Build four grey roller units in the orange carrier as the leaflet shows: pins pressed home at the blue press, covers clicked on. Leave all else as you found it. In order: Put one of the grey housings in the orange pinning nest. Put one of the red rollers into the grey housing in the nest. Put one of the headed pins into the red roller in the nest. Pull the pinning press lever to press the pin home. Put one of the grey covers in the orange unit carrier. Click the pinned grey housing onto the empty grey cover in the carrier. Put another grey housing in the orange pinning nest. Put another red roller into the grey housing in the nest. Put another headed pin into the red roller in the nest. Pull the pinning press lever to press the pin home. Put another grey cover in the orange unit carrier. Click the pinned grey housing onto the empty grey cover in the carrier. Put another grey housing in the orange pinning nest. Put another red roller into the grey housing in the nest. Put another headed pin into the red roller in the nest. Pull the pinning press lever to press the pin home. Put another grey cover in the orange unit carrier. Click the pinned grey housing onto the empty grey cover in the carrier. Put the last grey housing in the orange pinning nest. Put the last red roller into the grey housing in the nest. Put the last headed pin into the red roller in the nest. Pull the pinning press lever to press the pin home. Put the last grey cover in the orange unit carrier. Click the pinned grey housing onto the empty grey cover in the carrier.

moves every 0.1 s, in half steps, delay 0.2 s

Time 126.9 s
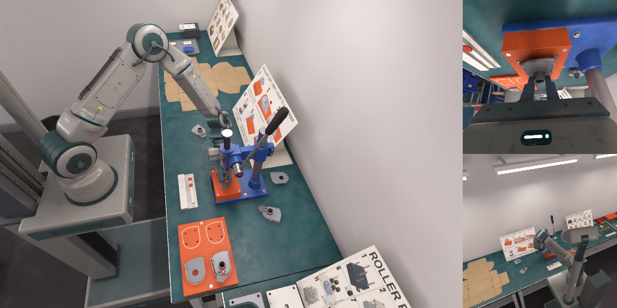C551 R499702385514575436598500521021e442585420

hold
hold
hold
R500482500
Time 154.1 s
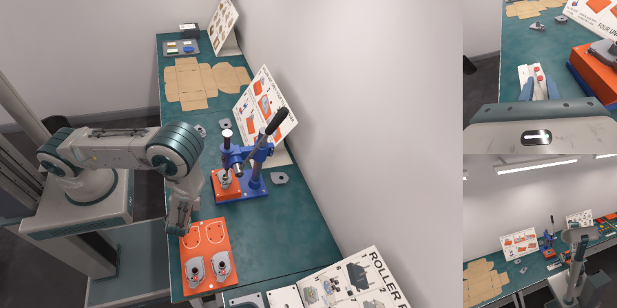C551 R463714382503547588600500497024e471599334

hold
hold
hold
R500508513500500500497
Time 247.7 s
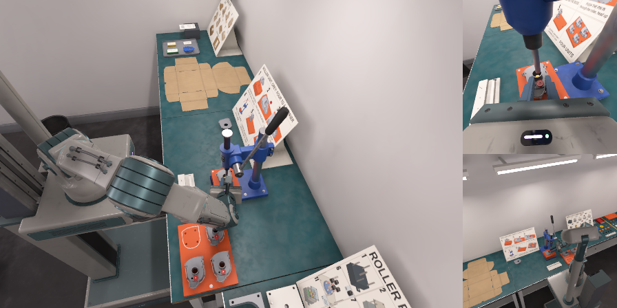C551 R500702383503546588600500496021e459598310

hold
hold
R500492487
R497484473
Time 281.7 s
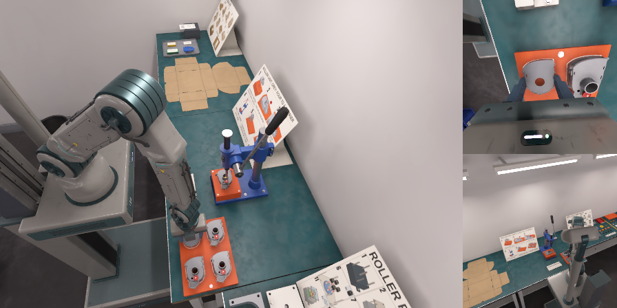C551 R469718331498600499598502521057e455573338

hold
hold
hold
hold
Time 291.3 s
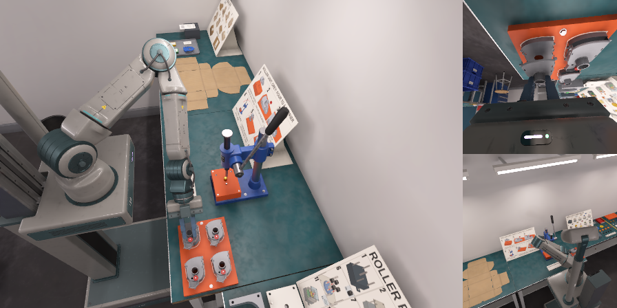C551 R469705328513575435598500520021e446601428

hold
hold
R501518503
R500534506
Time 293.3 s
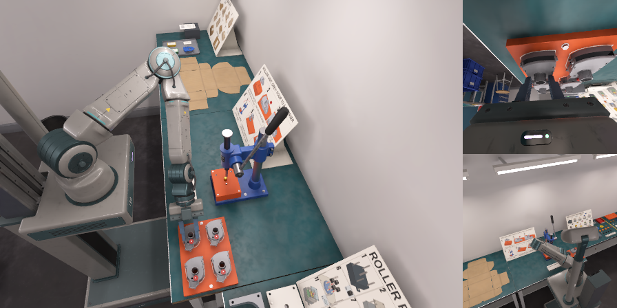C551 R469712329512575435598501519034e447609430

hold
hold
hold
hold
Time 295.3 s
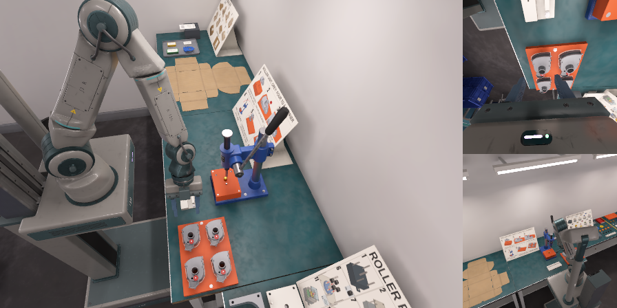C551 R466692342502592460598505518060e435555381

R501498503
hold
hold
hold
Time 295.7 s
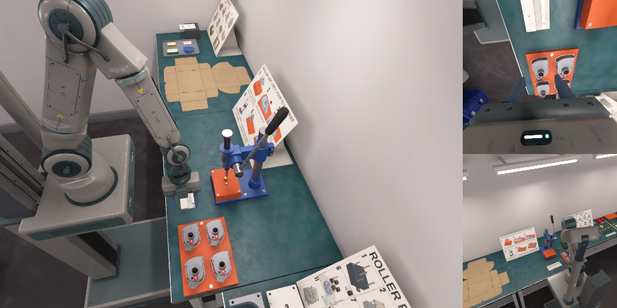C551 R466687345505596474598500519060e429550371

hold
hold
hold
hold
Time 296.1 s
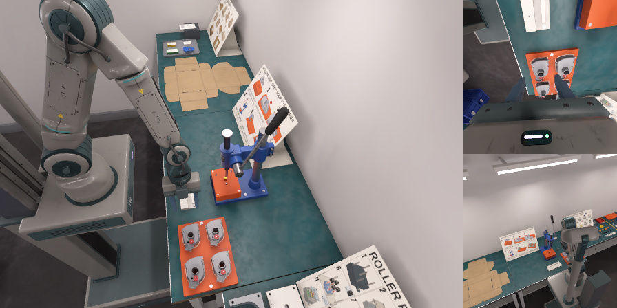C551 R466687345505597474598500518060e429550371

hold
hold
hold
hold
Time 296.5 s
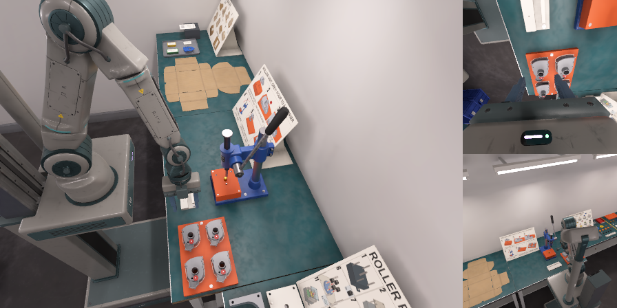C551 R466687345505597474598500518060e429550371

hold
hold
hold
hold
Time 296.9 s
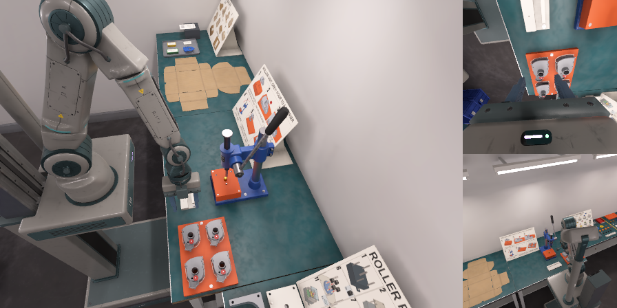C551 R466687345505597474598500518060e429550371

hold
hold
hold
hold
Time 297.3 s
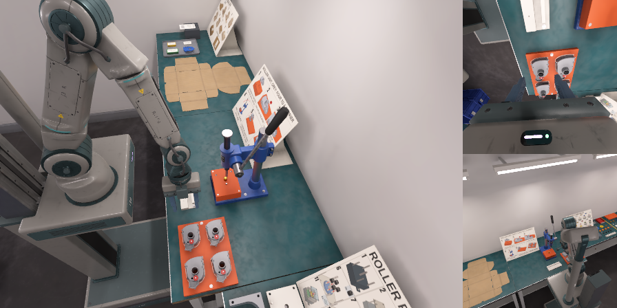C551 R466687345505597474598500518060e429550371

hold
hold
hold
hold
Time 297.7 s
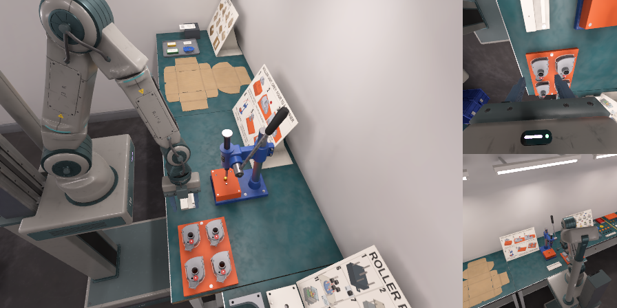C551 R466687345505597474598500518060e429550371

hold
hold
hold
hold
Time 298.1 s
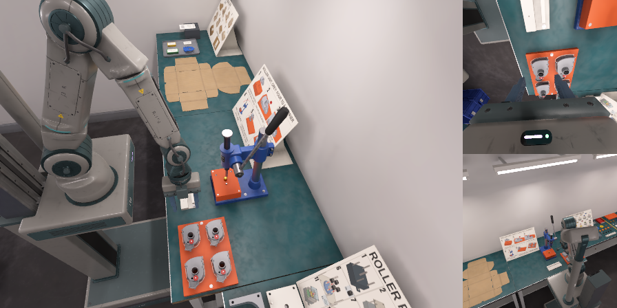C551 R466687345505597474598500518060e429550371

hold
hold
hold
hold
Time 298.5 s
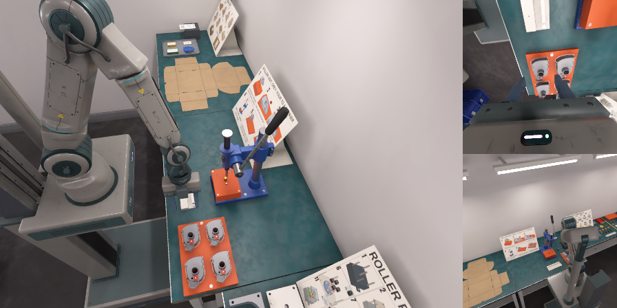C551 R466687345505597474598500518060e429550371

hold
hold
hold
hold
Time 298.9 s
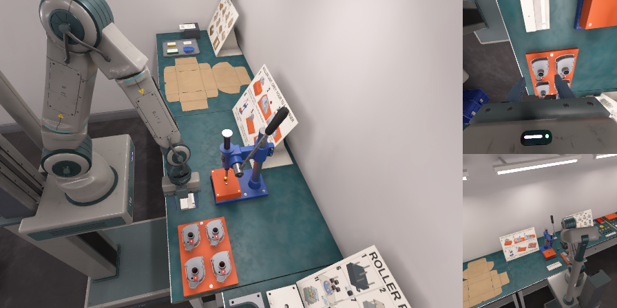C551 R466687345505597474598500518060e429550371

hold
hold
hold
hold
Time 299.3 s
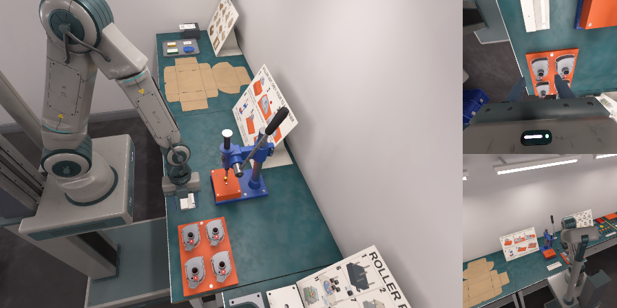C551 R466687345505597474598500518060e429550371

hold
hold
hold
hold
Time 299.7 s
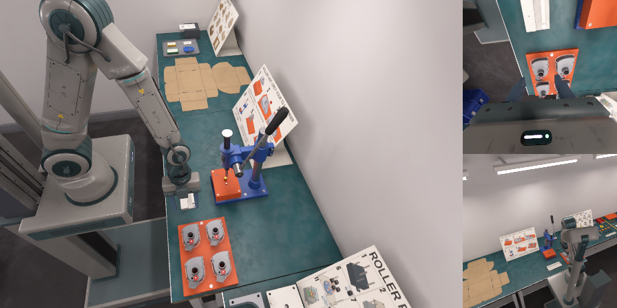C551 R466687345505597474598500518060e429550371

hold
hold
hold
hold
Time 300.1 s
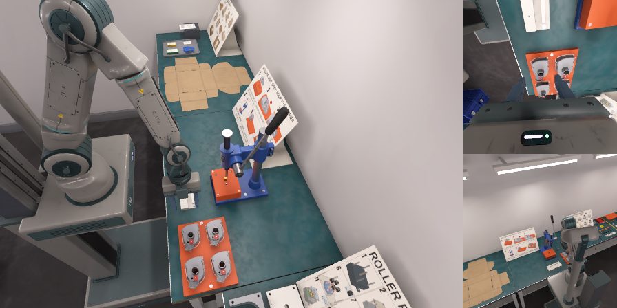C551 R466687345505597474598500518060e429550371

hold
hold
hold
hold
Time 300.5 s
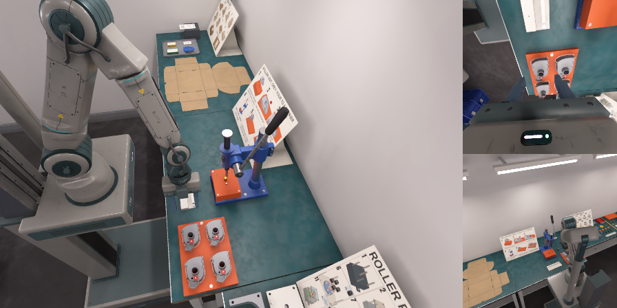C551 R466687345505597474598500518060e429550371

hold
hold
hold
hold
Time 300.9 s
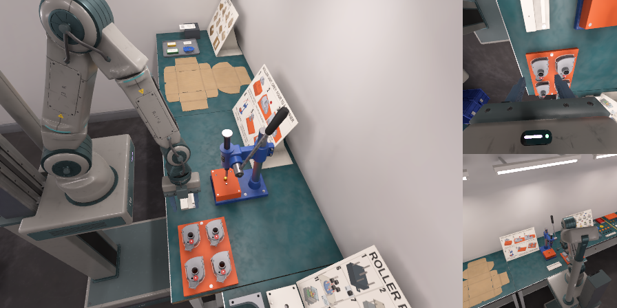C551 R466687345505597474598500518060e429550371

hold
hold
hold
hold
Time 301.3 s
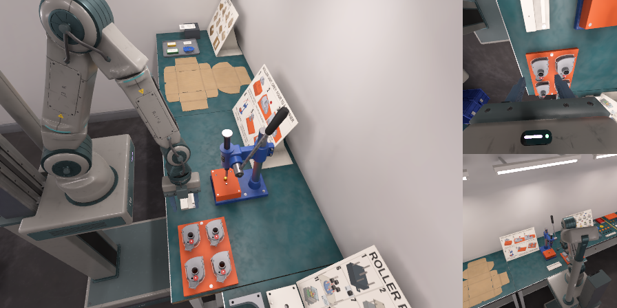C551 R466687345505597474598500518060e429550371

done
